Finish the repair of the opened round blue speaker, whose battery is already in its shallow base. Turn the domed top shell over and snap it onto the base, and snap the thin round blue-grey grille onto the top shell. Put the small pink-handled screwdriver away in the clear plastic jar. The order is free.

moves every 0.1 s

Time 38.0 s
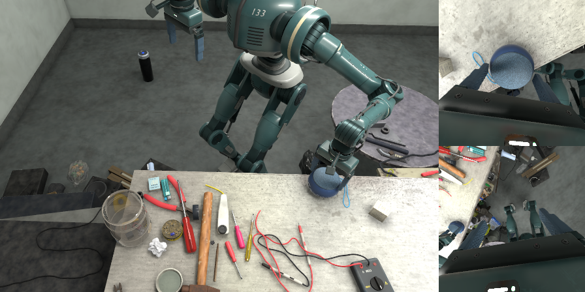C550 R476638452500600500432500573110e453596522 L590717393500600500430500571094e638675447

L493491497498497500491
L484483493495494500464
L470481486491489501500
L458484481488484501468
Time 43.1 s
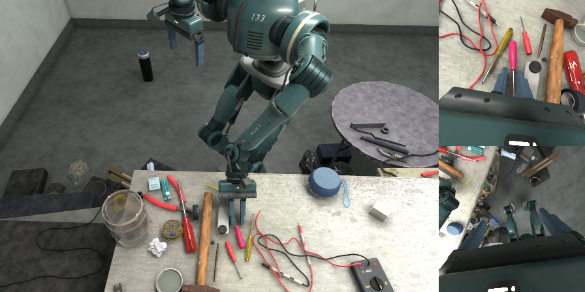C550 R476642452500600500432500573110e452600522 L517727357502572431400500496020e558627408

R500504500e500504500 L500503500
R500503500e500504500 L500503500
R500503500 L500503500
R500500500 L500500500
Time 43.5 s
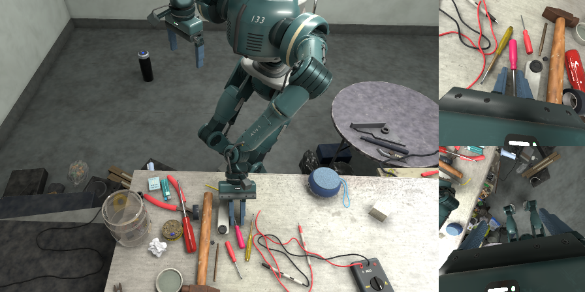C550 R476644452500600500432500573110e453602522 L517728357502572430400500496020e558628408

hold
hold
hold
hold
L500500501
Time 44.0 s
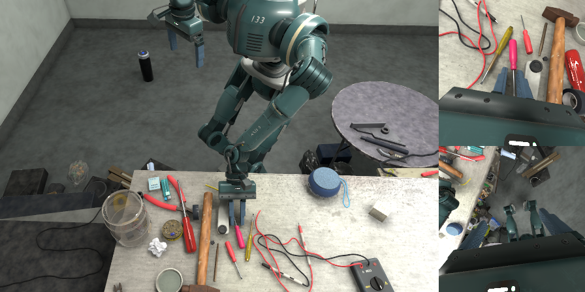C550 R476643452500600500432500573110e453602522 L517728357502572431400500497020e558628408

L500500505
L500499510e504500499
L499499511e505502498
L500500509
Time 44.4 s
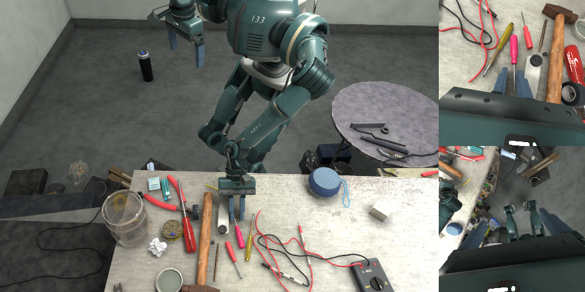C550 R476643452500600500432500573110e453602522 L517728361502572430400500497020e560628408

L500501505
L500500502
hold
L500500500500500500480
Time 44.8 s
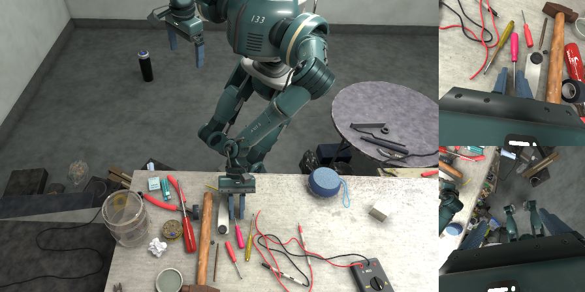C550 R476644452500600500432500573110e452602522 L517728362502572431400500497020e560628408

hold
hold
hold
hold
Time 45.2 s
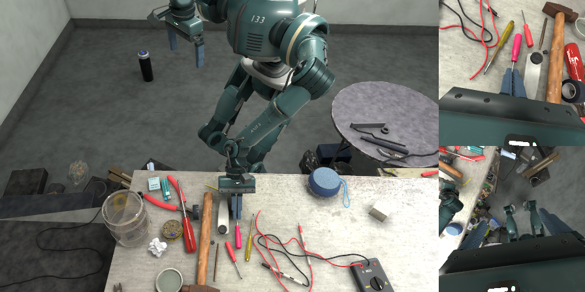C550 R476644452500600500432500573110e452602522 L517728362502572431400500497003e560628408

hold
L500490500e509497499
L501478500e520494498
L501469500e528493498
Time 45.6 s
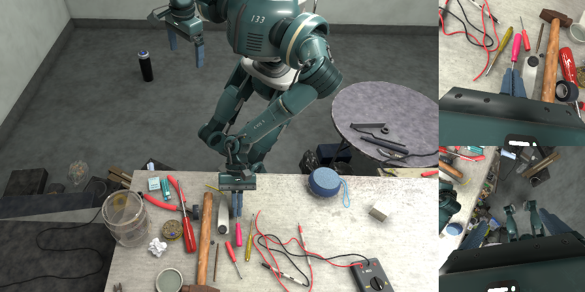C550 R476643452500600500432500573110e452602522 L517724362502572431400500497003e564627407

L501464501e527489501
L502461501
L503462502
L504468502
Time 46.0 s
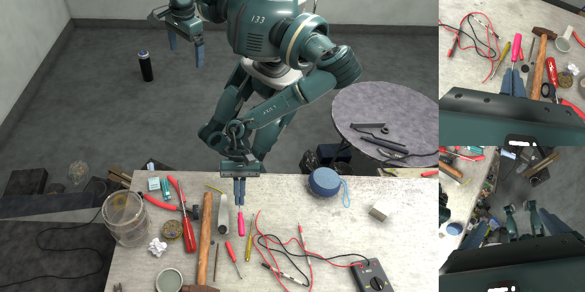C550 R476643452500600500432500573110e452602522 L518707362502572431400500497003e574620409

L503475501
L501486500
L500495501
L500500500
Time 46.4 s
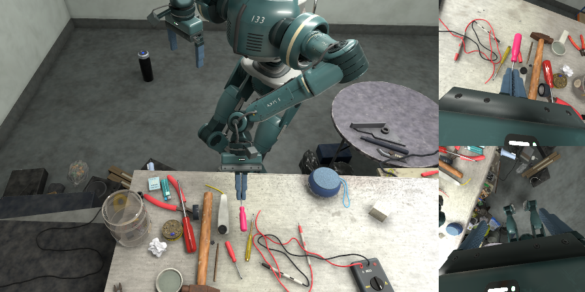C550 R476643452500600500432500573110e453602522 L519700363502572431400500497003e578617410

hold
hold
hold
L501498501502497503500
L503496502504494507500
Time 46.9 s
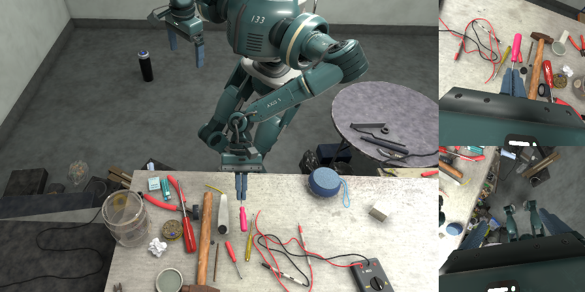C550 R476644452500600500432500573110e453602522 L519700363502573431400498495003e578617410

L505495503505491510500
L506494503506490512500
L506493503507489513500
L507494504507489513500
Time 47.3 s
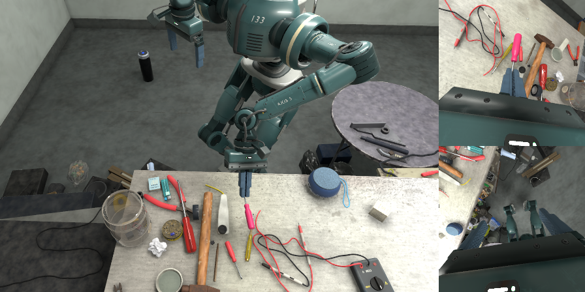C550 R476644452500600500432500573110e452602522 L521698364499579438404482479003e586618410

L507494504507489513500
L506493503507488513500
L506492503507488513500
L506493503507489512500
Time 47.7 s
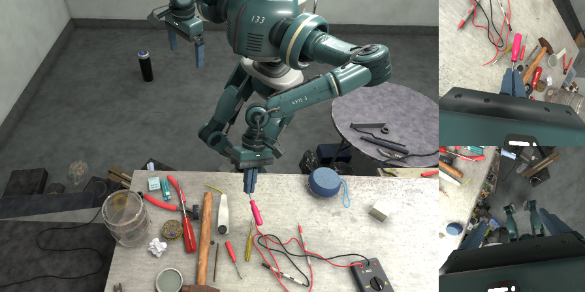C550 R476644452500600500432500573110e452602522 L524695366493584446414467460003e596621411

L506494504507489512500
L505493503507489513500
L506493503507489513500
L506493503507489513500
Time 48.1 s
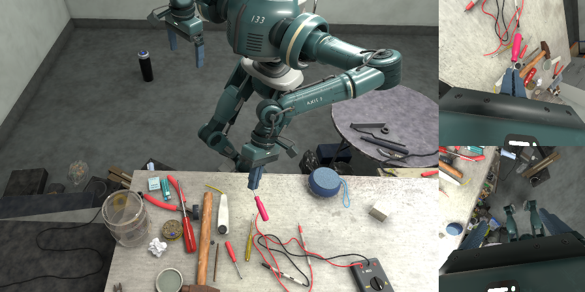C550 R476644452500600500432500573110e452602522 L526692367486587453427458445003e605625413

L506495504507489513500
L506496504507488513500
L506497503508488513500
L506498503508489513500
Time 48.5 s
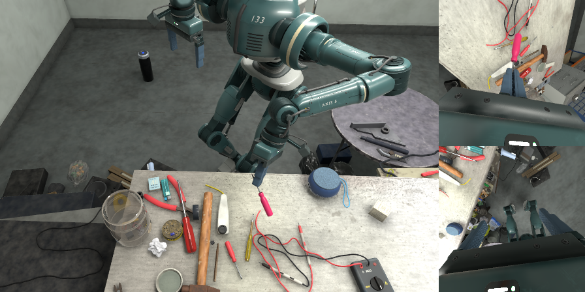C550 R476643452500600500432500573110e452602522 L529690369475588460450453427003e613632415

L507499503507489513500
L507499503507489512500
L507498503507489512500
L506498503507488513500
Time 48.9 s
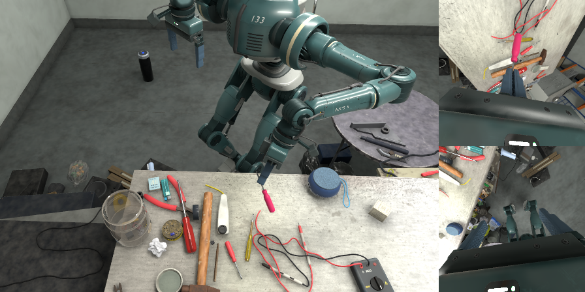C550 R476644452500600500432500573110e452602522 L532690370464586464473454416003e621641418

L506499503507488513500
L506498503507489513500
L506498503507489513500
L507498502507489513500
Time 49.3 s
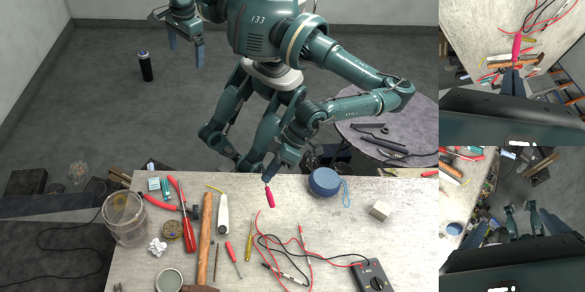C550 R476643452500600500432500573110e452602522 L534689372453582466497460408003e627654422

L507498503507489513500
L506498503507489513500e508525513
L506498502507489512500
L507498502507489512500
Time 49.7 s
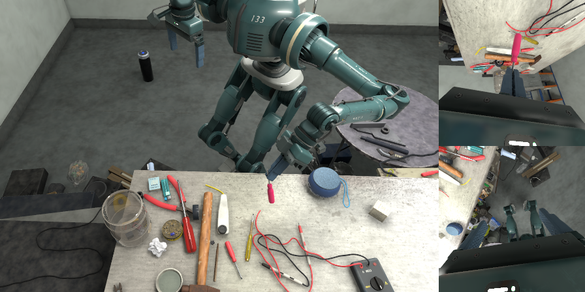C550 R476643452500600500432500573110e452602522 L537688373444575466520472406003e631666428

L507497502507488513500
L507497502507488513500
L507498503507489513500
L507498502507489512500
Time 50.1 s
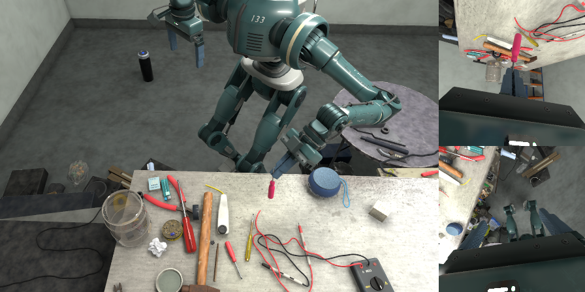C550 R476644452500600500432500573110e452602522 L540687374436567463540488409003e632677435

L507498501506491511500e487541513
L505498501504493508500e473552510
L501499501502496505500e478535505
hold
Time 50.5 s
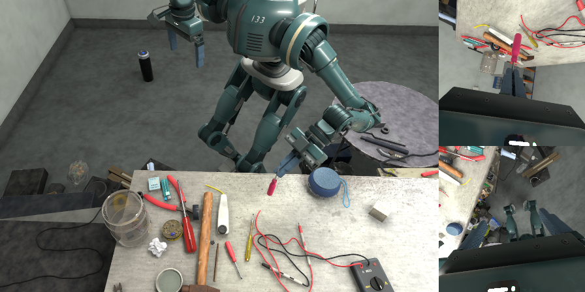C550 R476644452500600500432500573110e453602522 L542686375432561460551500414003e625694439

hold
hold
L492497497500499500500e474518492
L483493495500498500500e451530485
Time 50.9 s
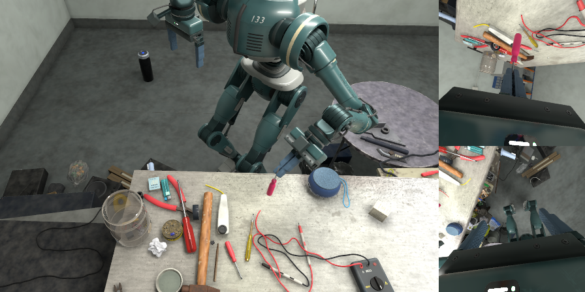C550 R476643452500600500432500573110e453602522 L542686374432561460551499414003e621697438

L474489494500498500500e437528480
L468486493500497500500e430520478
L462483492500497500500e427510478
L457481491500496500500e428501481
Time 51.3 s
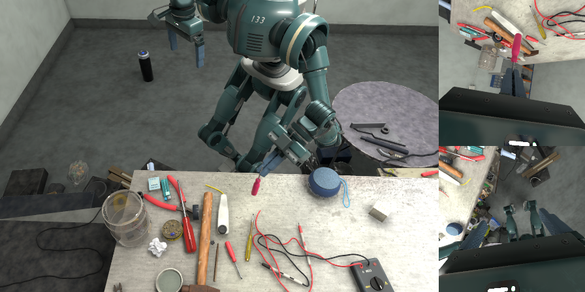C550 R476643452500600500432500573110e453602522 L527680371434562457554500416003e592706429

L455480490500496500500e432493484
L454479490500496500500e437488488
L454479490500496500500e442485492
L454481490499496501500e443483498
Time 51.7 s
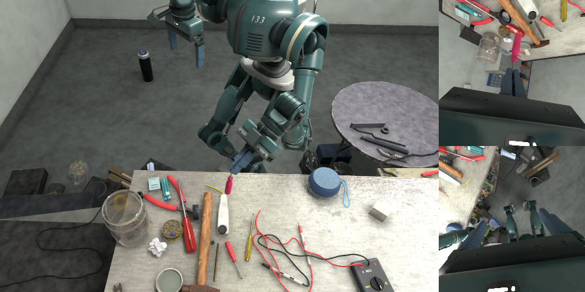C550 R476644452500600500432500573110e453602522 L507671367437562454559500419003e564701423

L454483489499496501500e442482505
L452484489500496501500e442480510
L452486490500496500500e445477513
L451489489499497500500e448476517
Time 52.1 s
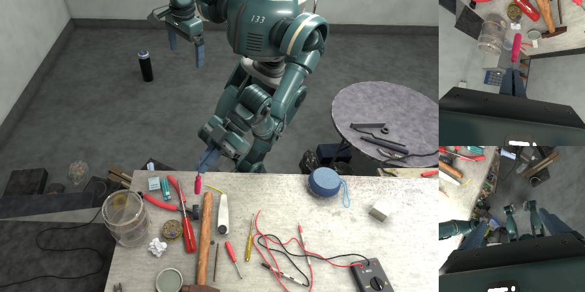C550 R476644452500600500432500573110e452602522 L486664363439562450563500423003e539692427

L451491488499497501500e453474519
L451494488500497501500e459471519
L451495489e466469516
L451496489500498500500e477469508
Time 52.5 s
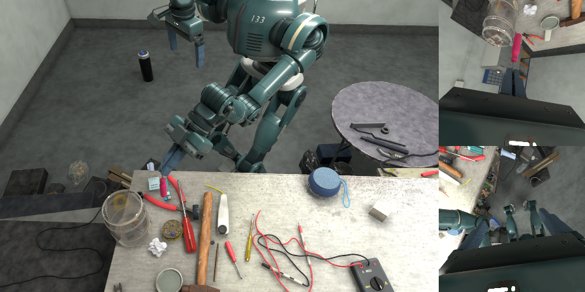C550 R476643452500600500432500573110e453602522 L467661359441562449566500425003e521679434

L451496489500497500500
L454496488
L458497489500498501500
L468498490500498502500e494466498
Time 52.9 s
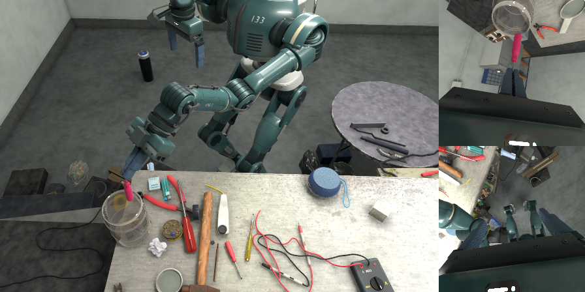C550 R476643452500600500432500573110e453602522 L446658355443563447568499426003e515663433

L478499493e494472501
L488501497e496485503
Le499497501
hold
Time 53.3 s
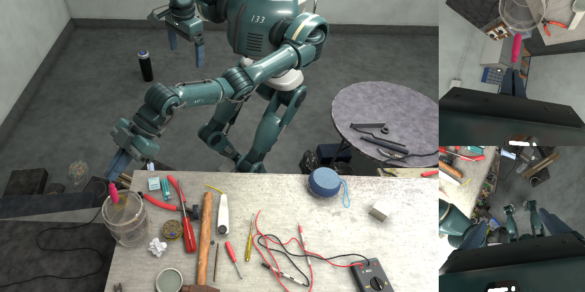C550 R476643452500600500432500573110e452602522 L437657353443562446568500427003e514655434

hold
hold
hold
L501500499
hold
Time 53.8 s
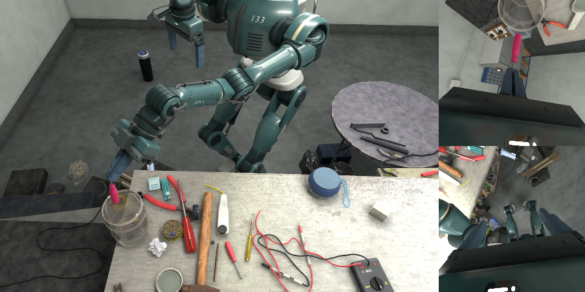C550 R476644452500600500432500573110e452602522 L438658353443562446569500427003e514655434

hold
L498513501500504500500
L496527501500507499500
L495536499501506499500
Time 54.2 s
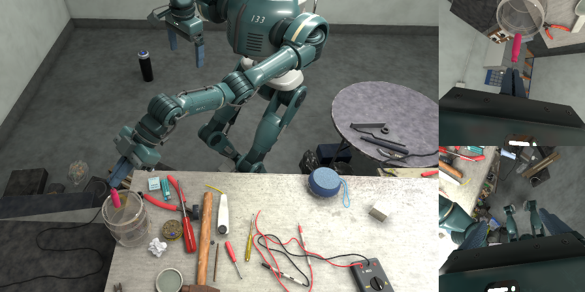C550 R476643452500600500432500573110e452602522 L437663353440562449565500424003e514659433

L496537498501503500500
L496538498
L496538498
L496538497
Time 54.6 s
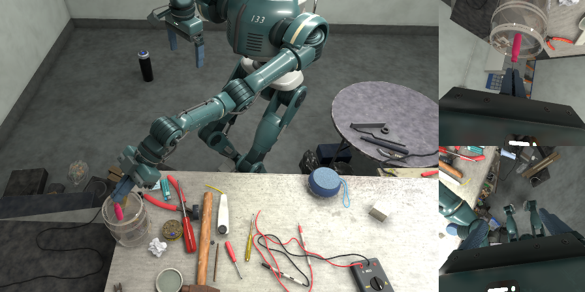C550 R476644452500600500432500573110e452602522 L435682352439563451562500422003e516665434

L496538497
L497531497
L498523498
L499512499
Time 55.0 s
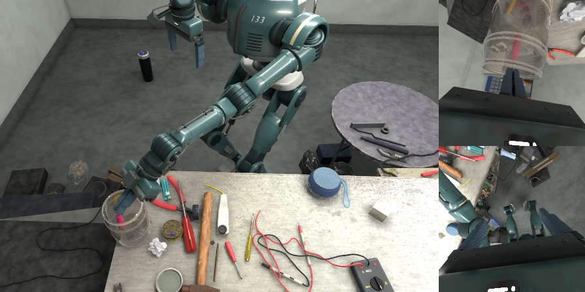C550 R476644452500600500432500573110e452602522 L434694351439562451562500422003e517668433

hold
hold
L501500500
hold
hold
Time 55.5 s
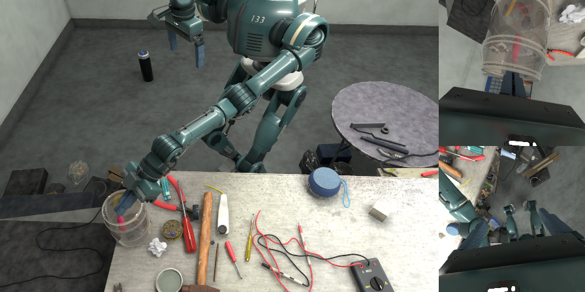C550 R476644452500600500432500573110e452602522 L434695351439562451562500422003e517669433

hold
hold
L499500500
L499499501
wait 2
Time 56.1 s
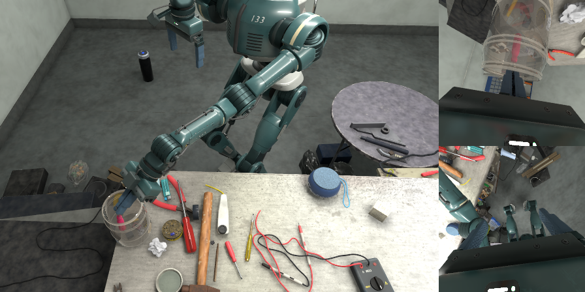C550 R476644452500600500432500573110e452602522 L434694351439562451562500422003e517669433

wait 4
L499501499
L499504499
L499505499
L499505500
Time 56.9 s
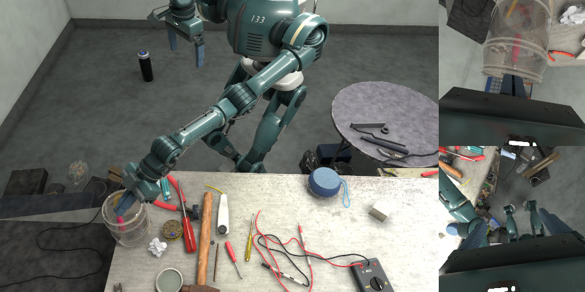C550 R476644452500600500432500573110e452602522 L433696351439563451562500422003e517668432

L498505500
L498505500
L498505499
L499505499
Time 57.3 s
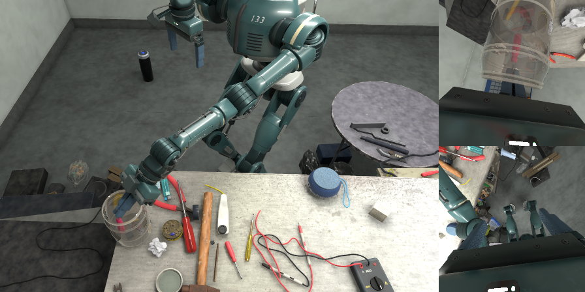C550 R476644452500600500432500573110e452602522 L432698350439562451562500422003e518667431

L499505500
L499503500
hold
hold
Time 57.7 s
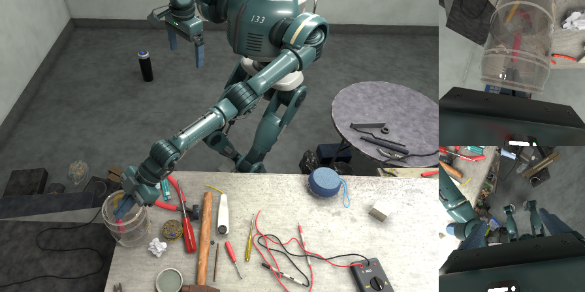C550 R476644452500600500432500573110e452602522 L432700350439562451562500422003e518666431

L500500500499500500513
hold
hold
hold
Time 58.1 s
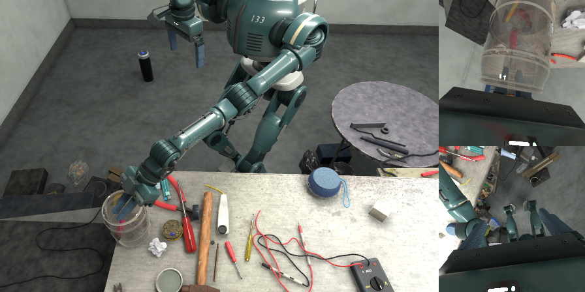C550 R476643452500600500432500573110e452602522 L432700350439562451562499422016e518667431

L501499500
L503490502
L506480506500501500506
L512471511
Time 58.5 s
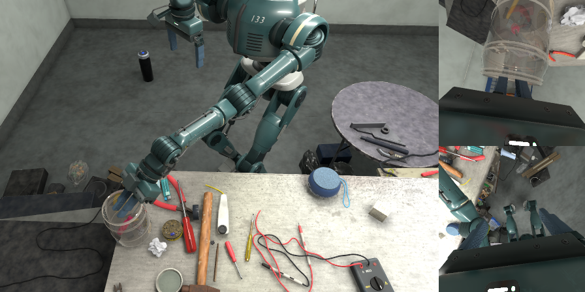C550 R476644452500600500432500573110e452602522 L433695352439562451562499422021e517670434

L518470516500500500517
L524475522
L529483527500500499522
L530489528
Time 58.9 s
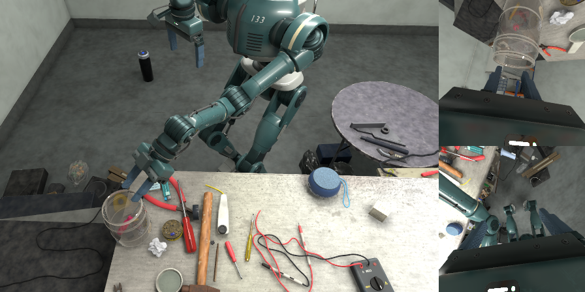C550 R476644452500600500432500573110e452602522 L444684360439562451562500422047e515682444

L527491526500500500514e502523520
L522493521
L516495515
L508497508
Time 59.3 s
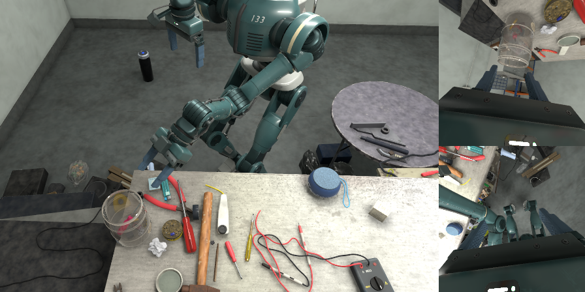C550 R476644452500600500432500573110e452602522 L454681370438562451562500422061e515689452

L503499502
hold
hold
hold
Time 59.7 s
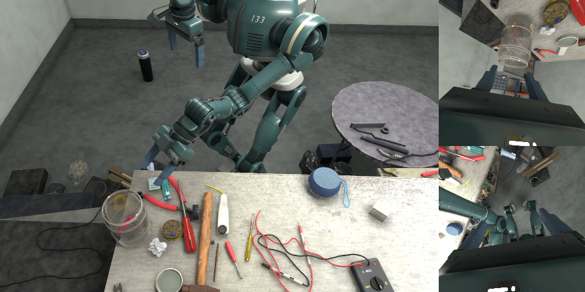C550 R476644452500600500432500573110e452602522 L455681370439562451562500422061e515690452

hold
hold
hold
hold
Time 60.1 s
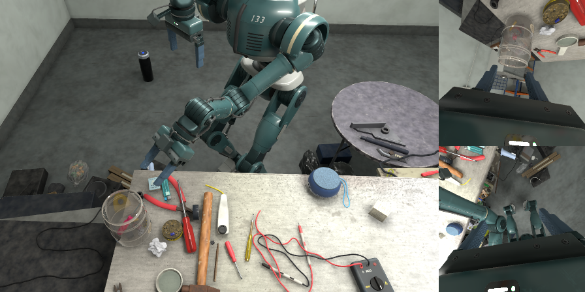C550 R476644452500600500432500573110e452602522 L455681370439562451562500422061e515690452

done
